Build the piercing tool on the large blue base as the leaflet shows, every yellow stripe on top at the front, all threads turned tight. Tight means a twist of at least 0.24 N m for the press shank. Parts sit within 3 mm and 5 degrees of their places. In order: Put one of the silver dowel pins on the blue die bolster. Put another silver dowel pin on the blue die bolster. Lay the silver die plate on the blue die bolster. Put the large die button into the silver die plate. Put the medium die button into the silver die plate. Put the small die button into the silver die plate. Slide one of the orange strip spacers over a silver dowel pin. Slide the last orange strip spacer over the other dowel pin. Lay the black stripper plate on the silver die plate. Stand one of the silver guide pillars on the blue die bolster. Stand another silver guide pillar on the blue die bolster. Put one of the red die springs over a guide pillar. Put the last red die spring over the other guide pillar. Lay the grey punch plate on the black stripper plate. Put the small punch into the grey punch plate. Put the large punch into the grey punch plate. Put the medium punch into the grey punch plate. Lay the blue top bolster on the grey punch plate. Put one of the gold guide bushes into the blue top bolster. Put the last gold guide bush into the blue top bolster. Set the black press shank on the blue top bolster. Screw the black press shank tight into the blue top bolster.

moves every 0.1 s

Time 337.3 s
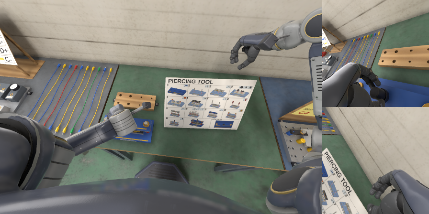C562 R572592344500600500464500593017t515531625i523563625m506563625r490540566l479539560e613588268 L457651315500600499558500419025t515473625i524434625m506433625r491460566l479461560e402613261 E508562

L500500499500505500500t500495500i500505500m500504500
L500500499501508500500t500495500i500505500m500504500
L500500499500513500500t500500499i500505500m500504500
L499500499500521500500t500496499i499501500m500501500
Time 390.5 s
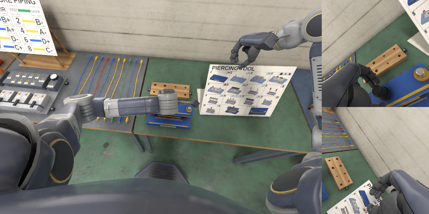C562 R572592344500600500464500593017t515531625i523563625m506563625r490540566l479539560e613588268 L511652334499600500494499400041t515481625i524425626m506425626r490460566l479461559e431606305 E508562

hold
hold
hold
hold
Le502509491
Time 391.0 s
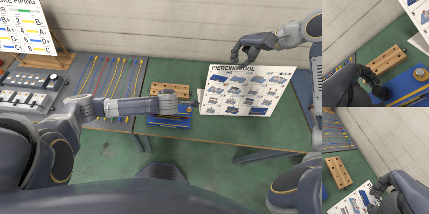C562 R572592344500600500464500593017t515531625i523563625m506563625r490540566l479539560e613588268 L511652334499600500494500400041t515481625i524425626m506425626r490460566l479461559e431606305 E508562

Le503518481
Le505521478
Le506520478
Le506515482
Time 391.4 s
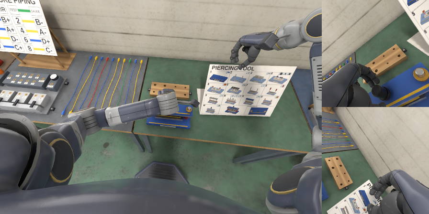C562 R572592344500600500464500593017t515531625i523563625m506563625r490540566l479539560e613588268 L511651334499600499494499400041t515481625i524425626m506425626r490460566l479461559e433614296 E508562

hold
hold
L499500499500498500500t500499500i500501500m500502500
L499500499500495500500
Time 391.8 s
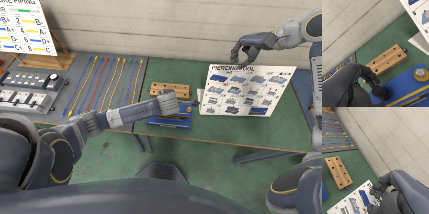C562 R572592344500600500464500593017t515531625i523563625m506563625r490540566l479539560e613588268 L511652334499600499497499400040t515480625i524426626m506426626r490460566l479461559e434616294 E508562

L500499499501490500500
L501499499501484499500i500501500
L502499499500480499500
L502500499500480500500
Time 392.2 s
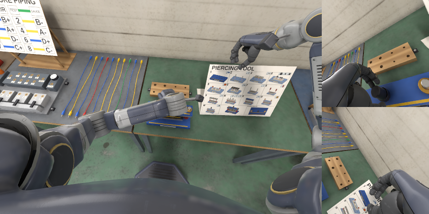C562 R572592344500600500464500593017t515531625i523563625m506563625r490540566l479539560e613588268 L512651334500600500521500402038t515480625i524427626m506427626r490460566l479461559e440617294 E508562

L501500499501487500500
hold
hold
L498499499
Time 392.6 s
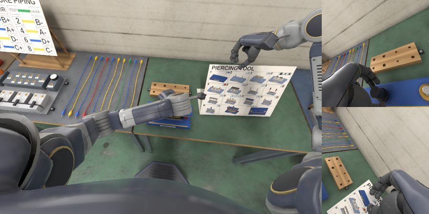C562 R572592344500600500464500593017t515531625i523563625m506563625r490540566l479539560e613588268 L512652334500600500529500404038t515480625i524427626m506427626r490460566l479461559e444617295 E508562

hold
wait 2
L498499500
hold
hold
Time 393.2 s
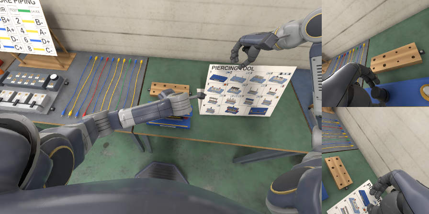C562 R572592344500600500464500593017t515531625i523563625m506563625r490540566l479539560e613588268 L512651334500600500529500404038t515480625i524427626m506427626r490460566l479461559e444617295 E508562

hold
L499500498500501500500t500493500i500506500m500506500
L499500498500503500500
L499500499499505500500t500494499i500506499m500506499
L500500499499506500500t500494499i500506499m500506499
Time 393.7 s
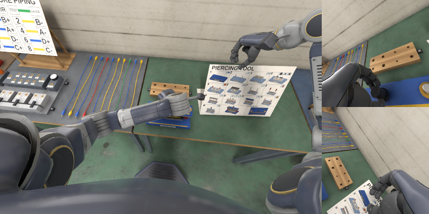C562 R572592344500600500464500593017t515531625i523563625m506563625r490540566l479539560e613588268 L512652334500600500525500403026t516474625i524433625m506433626r490460566l479461559e442617294 E508562

L500499499500511500500t499495500i500505500m500506500e490498502
L499499499500517500500
L498499500500526500500t500500499i500499500m500500499
L499500499500534500500t500494498i499501499m500501498r500500499l500500499e467493497
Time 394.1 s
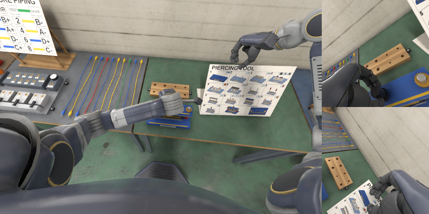C562 R572592344500600500464500593017t515531625i523563625m506563625r490540566l479539560e613588268 L512651334499600499498499400020t515472625i524436626m506437626r490460566l479461559e435617294 E508562

L499500499500542499500t501488496i499504498m500504497r500500497l500500497
L499499499500548499500t501486496i499506498m500506498e457477507
L499499499500551499500t500487496r500500497
L500500499500551500500i499506499r500500497l501499498
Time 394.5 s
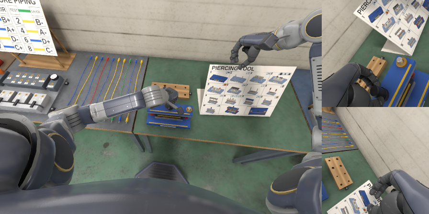C562 R572592344500600500464500593017t515531625i523563625m506563625r490540566l479539560e613588268 L512652334499600500434499425018t516469624i523436625m506437625r491460563l479461557e419608297 E508562

L500499498500546500500l501499498
L499499498499541499500t499489497r500500497l501499498
L499500499499539499500r499500497l500500498
L499499499499538500500
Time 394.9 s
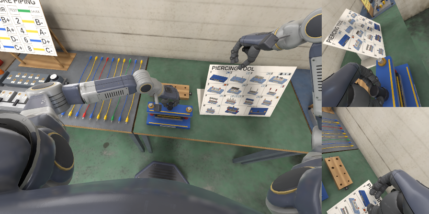C562 R572592344500600500464500593017t515531625i523563625m506563625r490540566l479539560e613588267 L512652334499600500402499480018t516469624i523436625m506437625r490460559l479460554e412591308 E508562

L500499499500538500500r500499497l500500498
L500500498500542500500
L499499498499547500500
L499499498499551500500i500507498r499499499l500499499e541494521
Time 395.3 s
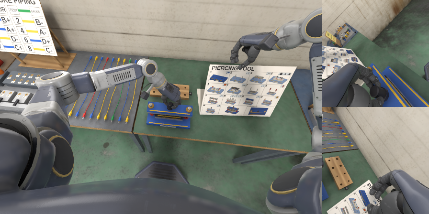C562 R572592344500600500464500593017t515531625i523563625m506563625r490540566l479539560e613588268 L512652334499600501409499542018t515469624i523436625m506437625r491459557l479460552e422588314 E508562

L499500498500552500500
L499499498500551500500e551487519
L499499498500551500500i499506498r500498499l500499499
L499499498500551500500
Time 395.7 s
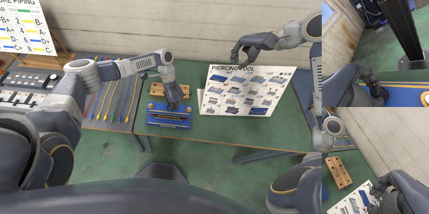C562 R572592344500600500464500593017t515531625i523563625m506563625r490540566l479539560e613588267 L512652334500600500465500594018t515470624i524437625m506437625r490458556l478459551e443583322 E508562

L498499498500551500500e553485506
L498499498500551500500
L498499498501551500500
L498499498501544501500e533489497
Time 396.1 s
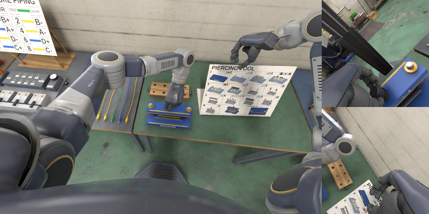C562 R571592344500600500464500593017t515531625i523563625m506563625r490540566l479539560e613588267 L512652334501600500541500591018t515470624i524437625m506438625r490457556l478458551e462578323 E508562

L498499498500534501500
L497499498500520500500
L497499499500508500500
hold
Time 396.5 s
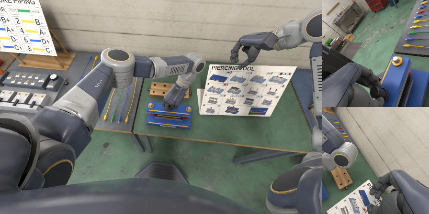C562 R571592344500600500464500593017t515531625i523563625m506563625r490540566l479539560e613588267 L512652334500600499569500573018t516470624i524437625m506438625r490457556l478458551e468576322 E508562

hold
L498499498501497500500i499504499m500504499
L498499499501494500500t500495499i500502500m500502500
L497499499501489500500t500501500i500499500m500499500
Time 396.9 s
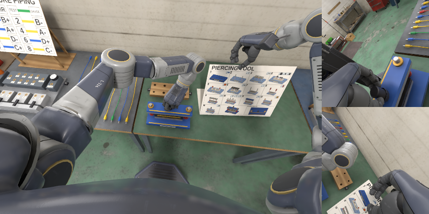C562 R571592344500600500464500593017t515531625i523563625m506563625r490540566l479539560e613588267 L512652334500600500566500575018t515470624i524437625m506438625r490457556l478458551e468576322 E508562

L497499498501483500500t500502500i500498500m500499500
L498500499500474499500t501503500i500497500m500497500e487504502
L498500499500465499500t501503500i500496500m500496500
L498500499500456500500t501503500i500496500m500494500r500501502l500501501
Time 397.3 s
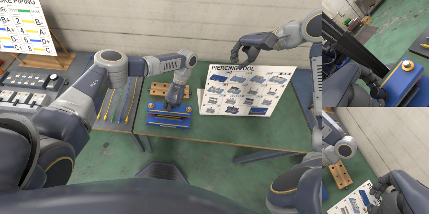C562 R571592344500600500464500593017t515531625i523563625m506563625r490540566l479539560e613588268 L512652334500600500534500594025t515474624i524434625m506435625r490457556l478458551e461578323 E508562

L499500499500451500500i500496500r500502506l501502505e459511500
L499499499500449500500t500501500r500502504l500502504
L498499499500449500500r500503504l501502504
L498499499501449499500m500499500r500502504l500501504e447513487
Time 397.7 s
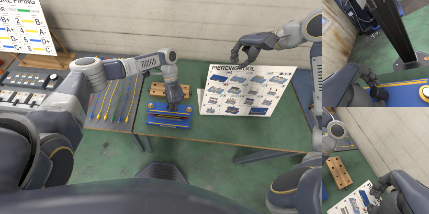C562 R572592344500600500464500593017t515531625i523563625m506563625r490540566l479539560e613588267 L512652334499600500459500591031t515476624i524430625m506430625r490459561l478460555e441584322 E508562

L499499499501449499500
L499499498500449500500l500499503e454510481
L499499499500449500500r500500502l501500502
L499499499501452500500e466501484
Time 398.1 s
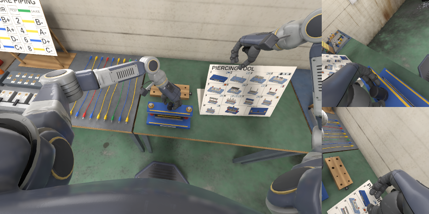C562 R572592344500600500464500593017t515531625i523563625m506563625r490540566l479539560e613588268 L512652334498600500407498536032t515476624i524430625m506430625r490461564l478461559e421588314 E508562

L500500498500456499500r500499501e475505483
L500500498500458499500r500499501e485524475
L500499498500458500500e494534472
L500499499500458500500
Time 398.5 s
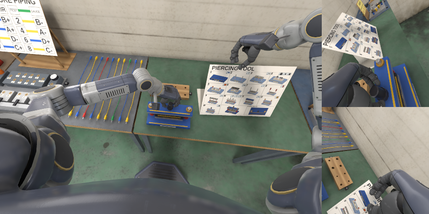C562 R572592344500600500464500593017t515531625i523563625m506563625r490540566l479539560e613588268 L512652334499600499404499472032t515476624i524430625m506430625r490460566l479461560e413596304 E508562

L500499499500455500500
L499500500500452501500
L499500500500450501500
L499500499500448501500
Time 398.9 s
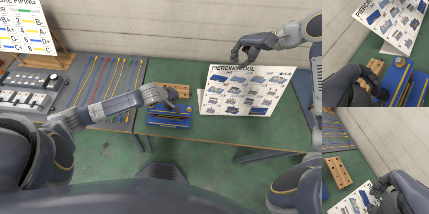C562 R572592344500600500464500593017t515531625i523563625m506563625r490540566l479539560e613588268 L512651334501600499445499416032t515476624i524430625m506430625r490460566l479461560e422612293 E508562

L498501499500448501500e546521494
L498502499500450502500
L498501498500458502500
L498501497500469501500
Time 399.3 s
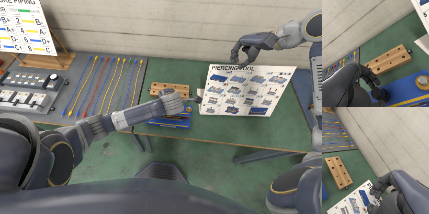C562 R572592344500600500464500593017t515531625i523563625m506563625r490540566l479539560e613588268 L512651335501600499514499401032t515476624i524430625m506430625r490460566l479461560e440619292 E508562

L498501498500483501500
hold
hold
hold
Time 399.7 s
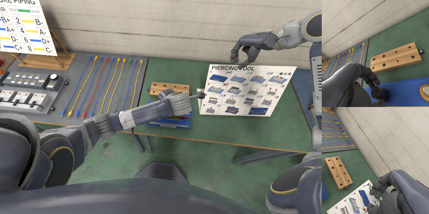C562 R572592344500600500464500593017t515531625i523563625m506563625r490540566l479539560e613588268 L512651334501600500529499404032t515476624i524430625m506430625r490460566l479461560e444619292 E508562

hold
hold
L500500499500501500500t500495500i500504500m500505500
L500500498500503500500e497497503
L499500498500505501500i500504500m500505500
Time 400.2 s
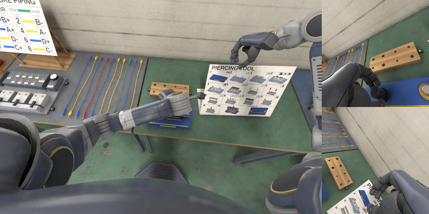C562 R572592344500600500464500593017t515531625i523563625m506563625r490540566l479539560e613588268 L512652334500600499527499404025t516473624i524433625m506433625r490460566l479461560e444618293 E508562

L499499499500506501500t499496500i500504500m500505500
L500499499500511500500t499496500i500504500m500505500
L499500499500517500500t499501500i500504500m500505500
L499500499500526500500t500498499i499501500m500501499
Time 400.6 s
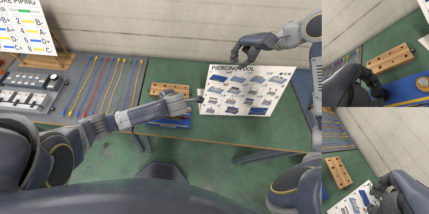C562 R572592344500600500464500593017t515531625i523563625m506563625r490540566l479539560e613588268 L512652334499600499510500401020t515472625i524436625m506438626r490460566l479461560e440618292 E508562

L500500499500535499500t500492498i499502499m500502498r500500499l500500499e468497495
L500500498500543499500t501488497i499503499m500503498r500500497l500500497
L499499498500548499500l501500497e458480507
L500499499500550499500i500504499r500500497
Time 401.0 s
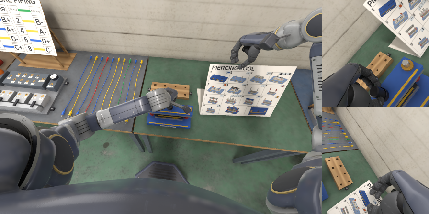C562 R572592344500600500464500593017t515531625i523563625m506563625r490540566l479539560e613588268 L512652334499600500450499413018t516470624i523436625m506437625r490460563l479461557e424614292 E508562

L500500499500550500500t500490497i499506498m500506498r500500497l501499497
L500499498500547500500t500488497
L500499498499543499500t500487496i499507498m500507497r500500497
L500500498499541499500r500500497l500500498
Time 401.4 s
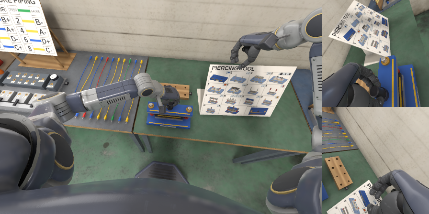C562 R572592344500600500464500593017t515531625i523563625m506563625r490540566l479539560e613588268 L512652334499600500406499467018t516469624i523436625m506437625r490460560l479460555e413597303 E508562

L500499498500540500500l500500498
L500499498500541500500m500507498r500499498l500500498
L500499498499544499500
L500499498499548499500
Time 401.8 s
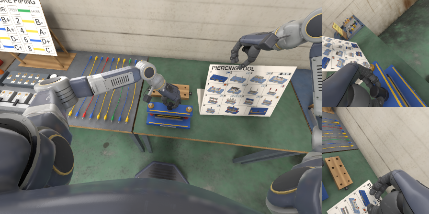C562 R572592344500600500464500593017t515531625i523563625m506563625r490540566l479539560e613588268 L512652334499600500404499529018t516469624i524436625m506437625r491459558l479460552e420591312 E508562

L500499498500550499500t499487496r499499499l500499499e540490522
L500499497500551499500
L499499498500551500500
L499499498500551500500i499506498r500499499l500499499e554483516
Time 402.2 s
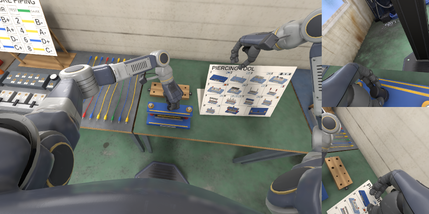C562 R572592344500600500464500593017t515531625i523563625m506563625r490540566l479539560e613588267 L512652334500600500451500587018t515470624i524437625m506438625r490459557l479459552e439587320 E508562

L499499498500551500500
L499499498501551500500
L499499498501551500500e548485501
L499499498500550501500
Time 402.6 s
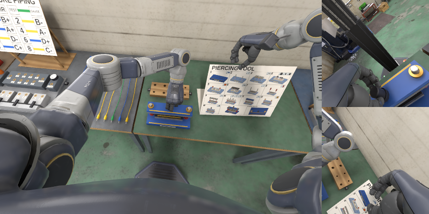C562 R572592344500600500464500593017t515531625i523563625m506563625r490540566l479539560e613588267 L512652334501600500526500597018t516470624i524437625m506438625r490458556l478458551e460580323 E508562

L499499498500542501500
L498499498501532500500
L498499498501518500500
hold
